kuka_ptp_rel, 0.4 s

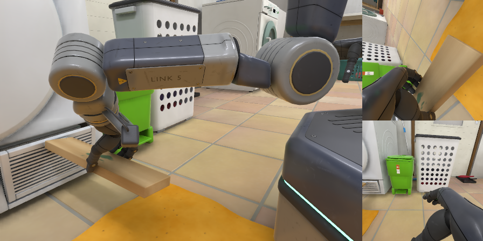R joints -1 -13 6 113 61 -71 -28, 366 -43 328, -5 66 -75, 87 40 30, 96, tips 15 -12 123, 21 106 124, 4 106 125, -13 107 122, -28 104 102. L joints 76 13 13 75 37 -91 -146, 232 561 170, 28 45 -85, -69 71 14, 63, tips 15 -8 124, 22 -86 125, 4 -87 126, -13 -77 121, -27 -81 109. Torso joints 36. Camera -213 478 386, 94 -16 -29, -17 -99 -2

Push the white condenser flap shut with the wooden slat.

L: PTP_REL {A1 -1.58, A2 4.70, A3 -0.88, A4 -4.41, A5 -0.65, A6 1.56, A7 2.23}
L: GRIP(48.9)
L: SET_ring({ring_x 0.0, ring_y 1.4, ring_z 0.0})
